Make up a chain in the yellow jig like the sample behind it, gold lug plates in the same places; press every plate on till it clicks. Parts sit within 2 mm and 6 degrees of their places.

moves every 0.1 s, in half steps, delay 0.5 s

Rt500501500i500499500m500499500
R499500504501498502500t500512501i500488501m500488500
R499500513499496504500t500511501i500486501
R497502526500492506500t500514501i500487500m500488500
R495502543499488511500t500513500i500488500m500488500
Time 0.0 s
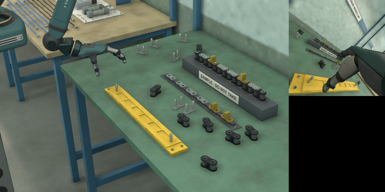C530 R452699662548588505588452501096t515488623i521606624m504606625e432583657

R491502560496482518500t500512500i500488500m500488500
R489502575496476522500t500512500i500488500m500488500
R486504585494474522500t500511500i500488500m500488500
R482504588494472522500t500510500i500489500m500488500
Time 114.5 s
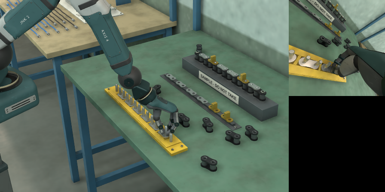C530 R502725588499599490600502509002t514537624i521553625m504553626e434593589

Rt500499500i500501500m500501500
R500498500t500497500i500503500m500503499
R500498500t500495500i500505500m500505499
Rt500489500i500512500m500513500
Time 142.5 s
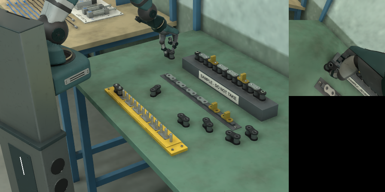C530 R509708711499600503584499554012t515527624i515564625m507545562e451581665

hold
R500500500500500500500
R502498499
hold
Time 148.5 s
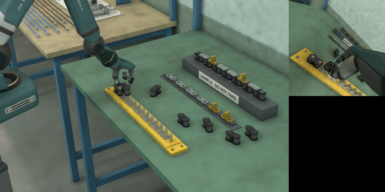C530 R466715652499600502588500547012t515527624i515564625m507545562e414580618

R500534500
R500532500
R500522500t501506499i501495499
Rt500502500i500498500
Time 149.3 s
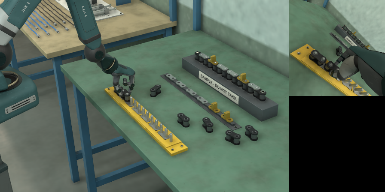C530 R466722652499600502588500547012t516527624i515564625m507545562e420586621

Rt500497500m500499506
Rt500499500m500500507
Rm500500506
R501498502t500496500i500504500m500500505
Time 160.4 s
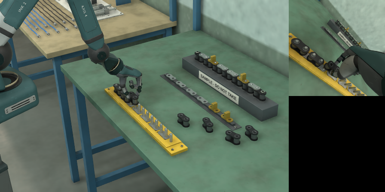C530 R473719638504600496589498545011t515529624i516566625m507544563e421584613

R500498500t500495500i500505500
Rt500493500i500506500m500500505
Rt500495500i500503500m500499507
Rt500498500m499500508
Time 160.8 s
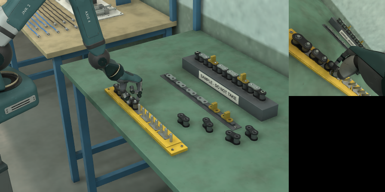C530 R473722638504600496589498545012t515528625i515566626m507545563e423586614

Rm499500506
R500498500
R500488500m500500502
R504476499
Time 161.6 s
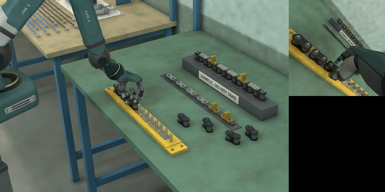C530 R473722638504600496589498545021t515522625i516572626m506543573e423586614

R599500446495512497500
R605508443495510497500
R604510441493510498500
R604512441493508498500
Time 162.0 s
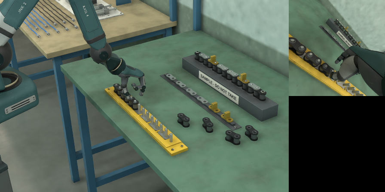C530 R476716637504600495590499543021t515522625i516572626m506543573e419582611

R605512443493508498500
R605514443493506498500m500500501
R604512441495506497500
R602514441495504497500
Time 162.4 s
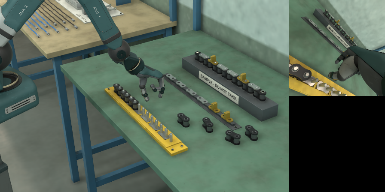C530 R495714627504600492593499536021t515522625i516572626m506543573e425585606

R590516449495504497500
R574518459495502497500
R550518472
R530514481
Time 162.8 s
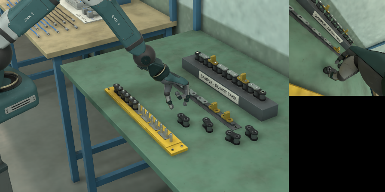C530 R517717615504599487595500532021t515522625i516572626m506543574e435594601

R514508490
hold
hold
R498500501500500500500
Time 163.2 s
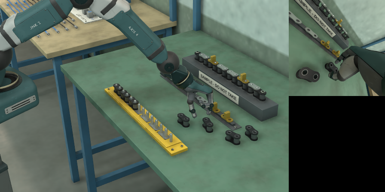C530 R536720605504599484596501529021t515522625i516572626m506543574e444606597

R498502501
R497508503
R495516505t500506500i500495500
R497520505
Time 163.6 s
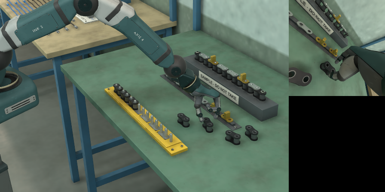C530 R540722602505598483596500528021t515522625i516572626m506543574e446610596

R499520502t500506500i500494500
R499514502t500506500i500494500
Rt500505500i500494500
Rt500502499i500497499
Rt501505498i501494498m500501499
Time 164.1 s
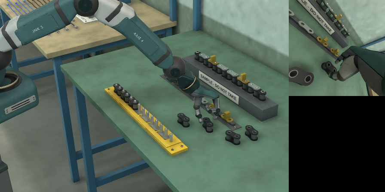C530 R539724603505598483596500529017t515524625i516570626m506543574e446611596

Rt501508497i501491497m500500497
R500500500
R500496500m500500497
R500490500m500500497
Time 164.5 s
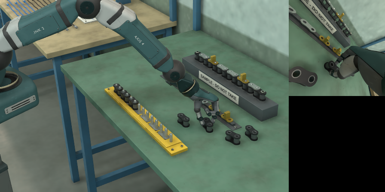C530 R539727603505598483596500529011t515529625i515566626m506543574e447612596

R500478500m500500497
R500468500
R500474500m500500497
hold
Rm500500497
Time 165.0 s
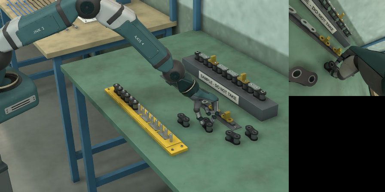C530 R539726603505598483596500529011t515529624i515565625m506543571e447612596

hold
R498498501m500500497
R492494502
R485488506500498500500
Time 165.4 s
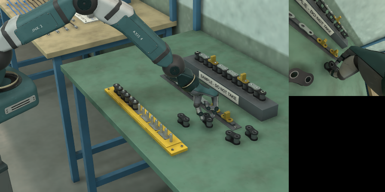C530 R539722603505598483596500529011t515529624i515565625m506543567e445609596

R468478513m500502499
R451468517500496500500
R430464525500494500500
R417466531498492501500
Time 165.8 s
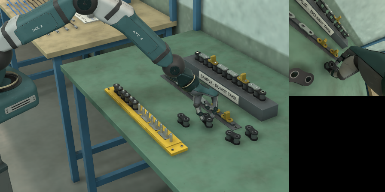C530 R538722604505598483596500529011t515529624i515565625m506543564e445608596

R406474536498490501500
R402480535500490500500
R400484537500490500500
R400486537501488502500
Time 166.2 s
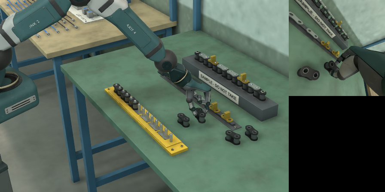C530 R531717606506598483595500531012t515529624i515565625m506545563e442602597

R398486538499488502500
R400488537499488502500
R408490535501488502500
R420494532500488500500
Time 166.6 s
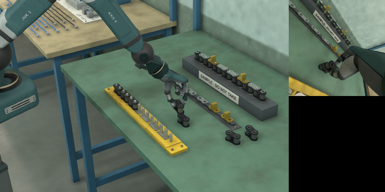C530 R512712613508598483593499537012t515529624i515565625m506545563e432590600

R438500525500490500500
R457504518501492502500
R478508510
R493510506
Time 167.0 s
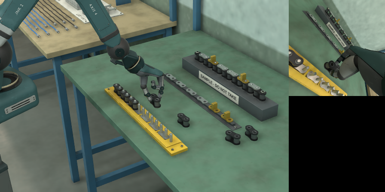C530 R489709621509598483589500546012t515529624i515565625m506545563e419579603

R499510502
R500506500
R500502500
R500500500500500500500
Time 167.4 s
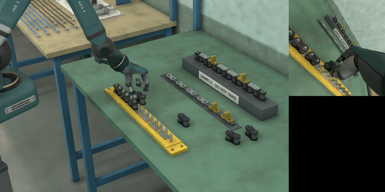C530 R480709625510598484586500551012t515529624i515565625m506545563e415577605

hold
R500500500
hold
hold
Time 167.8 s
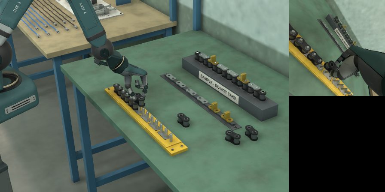C530 R479711625509598484586500551012t515529624i515565625m506545563e417578605

hold
R502506499498498499500
R506512500
R506514500
R506512500
R502508499
R500506500
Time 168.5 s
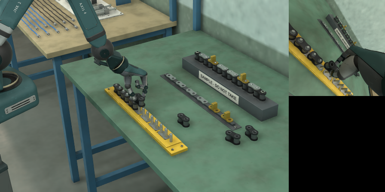C530 R479711625510598484586500551012t515529624i515565625m506545563e417578605

R499504498
R500502500
hold
hold
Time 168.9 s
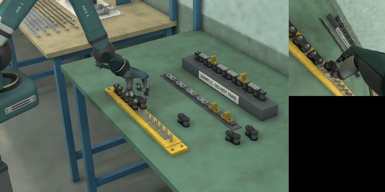C530 R481714625510598483586500552012t515529624i515565625m506545563e419580606

R500506500
R500514500
R500526500
R500534500
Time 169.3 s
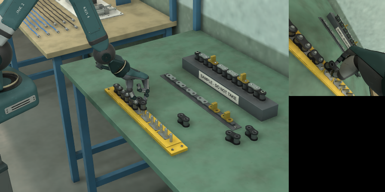C530 R481715625510598483586500551012t515529624i515565625m506545563e420581606

R500530500
R500520500t500506499i501494499
R500508500t500502500i500498500
Rt500499500i500501500
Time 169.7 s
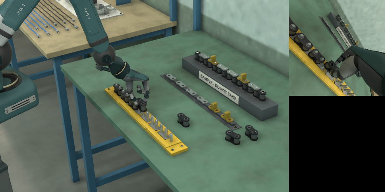C530 R481717625510598483586500551012t515529624i515565625m506545563e421582607

R500496500t500497500i500503500
Rt500495500i500505500
Rt500494500i500505500m500499505
Rt500496500m500498507
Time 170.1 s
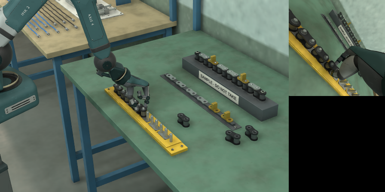C530 R481723625510598483586500551012t515528624i515566626m506545563e426586608

Rm500498507
Rm500500506
R500498500m500500505
R500492500m500500502
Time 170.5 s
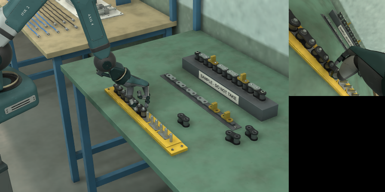C530 R481722625510598483586500551018t515524624i515570626m506545563e426586608

R502482499m500500502
R510468497
R523460492
R548468485498502499500
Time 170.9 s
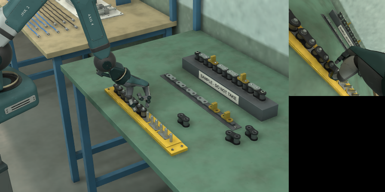C530 R481722625510598483586500551021t515522624i515572626m507543572e426586608

R570482477495504497500
R586502473495504497500
R592516471495504497500
R594522471495504497500
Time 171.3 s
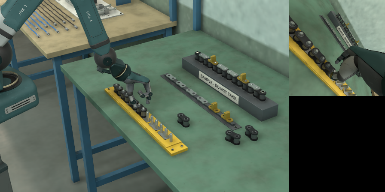C530 R483716624510598483586500551021t515522624i515572626m507543574e422583606

R587524470495502497500
R574524474495502497500
R559524480497502497500
R540518487
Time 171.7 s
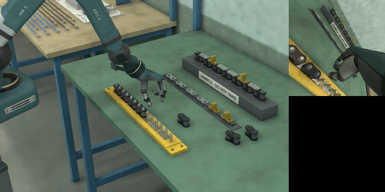C530 R499716619511597479587500549021t515522624i515572626m507543574e428587604

R523514492
R509506495
R504502499499500498500
R500500500
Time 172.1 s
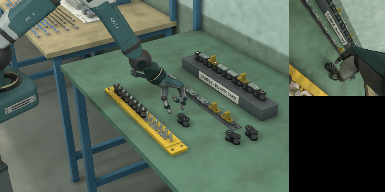C530 R515721614512596476588501547021t515522624i515572626m507543574e436596602

hold
hold
R502506499
R501516498t500505500i500494500
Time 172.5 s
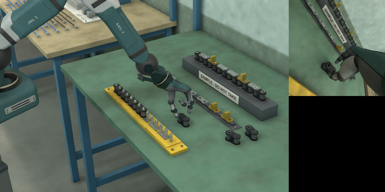C530 R518722613512596476588500547021t515522624i515572626m507543574e438598602

R501520498
R500518500t500505500i500494500
R500512500t500504500i500494500
Rt500504500i500494500
Rt500501499i500498499
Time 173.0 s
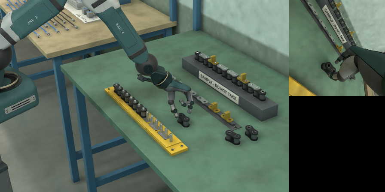C530 R518723613513596476588500547021t515522624i515572626m507543574e439599602

Rt500505499i501495498m500500499
Rt500508498i501492497m500500497
hold
R500496500t501508498m500500497
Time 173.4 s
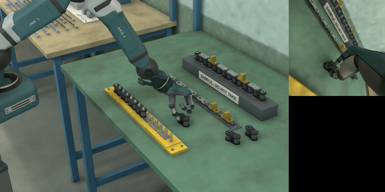C530 R518727613513596476588500547013t515527624i515566626m507543574e440601602

R500490500m500500497
R500478500m500500497
R498468501m500500497
R498474501
R500488500m500500497
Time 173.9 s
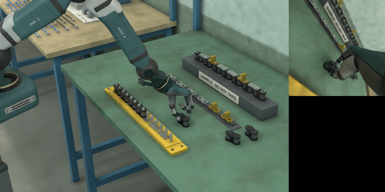C530 R518727613513596476588500547012t515527624i515564625m507544572e440601602

hold
Rt500507498m500500497
hold
R492494500m500501498
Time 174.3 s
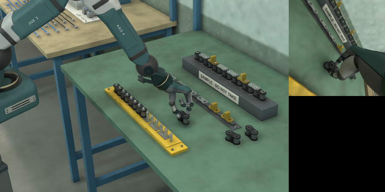C530 R518722613513596476588500547011t516528624i515564625m507544568e438598601

R481488499
R462478498502502501500
R443470497
R424458496502502501500
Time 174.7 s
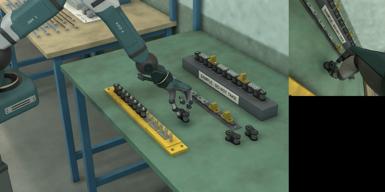C530 R518722613513596476588500547012t516528624i515564625m507544565e438598601

R414454494502502501500
R412456495503504503500
R418466495503504503500
R437482496503502503500
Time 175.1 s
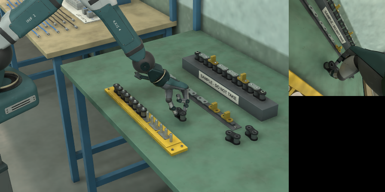C530 R514719612512596476588500547012t516527624i515564625m507545563e435594601

R454498498
R477508498
R491510498
R499508498
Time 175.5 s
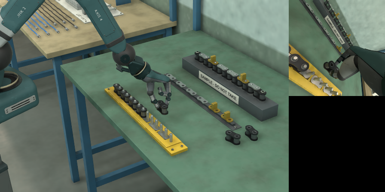C530 R498711612512597478589499545012t516527624i515564625m507545563e424583600

R500506500
hold
R500502500
hold
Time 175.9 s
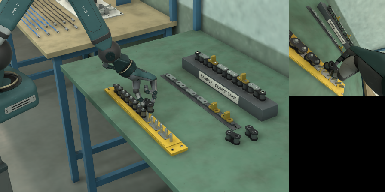C530 R487710611510597479590500544012t516527624i515564625m507545563e419579600

hold
hold
R500502500
R502506501498498499500
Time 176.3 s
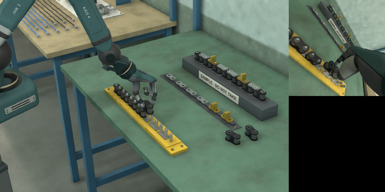C530 R487711611510597479590500544012t516527624i515564625m507545563e420579600

R504508501497496497500
R504508501497496497500
R504510499
R504510499
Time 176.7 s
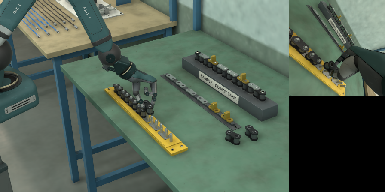C530 R487711611510597479590500544012t516527624i515564625m507545563e420580600

R504508499
R502506501
R500504500t499508498m500500499
hold
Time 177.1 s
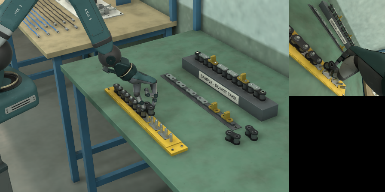C530 R488713611512597478589500546012t516527624i515564625m507545563e422581600

hold
hold
R500506500
R500514500
